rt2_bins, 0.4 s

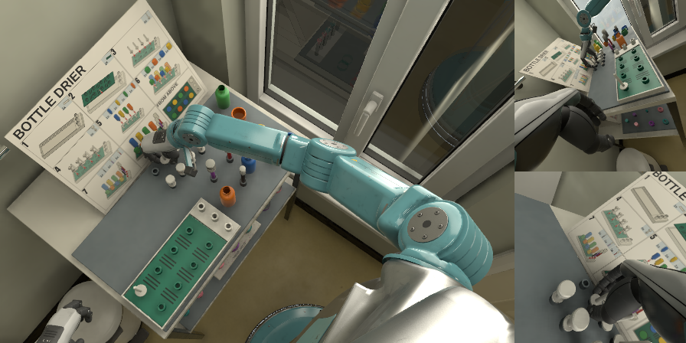R 629 -241 21, 1 0 -100, 93 36 1, 21, tips 15 26 125, 21 62 126, 4 62 126. L 521 165 82, 0 0 -100, -44 90 0, 30, tips 15 -24 125, 21 -69 126, 4 -69 125. Base. Camera 216 -3 1035, 18 -31 -93, -85 -53 1

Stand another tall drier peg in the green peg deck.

0 128 128 136 128 128 128 241 128 130 127 128 127 127 128 128 128 128 128 128 128 128 128 175 128 128 128 128 128 128 128 128 128 128 128 128
